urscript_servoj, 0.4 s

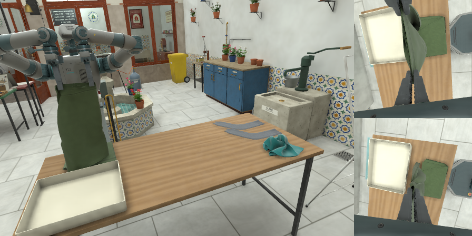R joints 118 20 -95 90 -73 92 -21, 630 -56 499, 16 0 -99, -99 1 -16, 6. L joints 111 25 -86 93 101 -99 -22, 631 98 496, 16 0 -99, -99 0 -16, 6. Torso joints 787. Base. Camera 1851 146 728, -87 31 -39, 36 93 -7
servoj([2.0596, 0.3562, -1.6601, 1.5658, -1.2691, 1.5985, -0.3647]) # right
rq_move(243) # right
servoj([1.9432, 0.4444, -1.4930, 1.6147, 1.7677, -1.7242, -0.3825]) # left
rq_move(243) # left
set_torso([0.787])
set_base([0.000, 0.000, 0.0000])

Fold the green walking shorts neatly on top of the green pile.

servoj([2.0817, 0.3122, -1.6725, 1.3986, -1.3598, 1.5789, -0.4903]) # right
rq_move(241) # right
servoj([1.9699, 0.3886, -1.5001, 1.4511, 1.6580, -1.6930, -0.5048]) # left
rq_move(242) # left
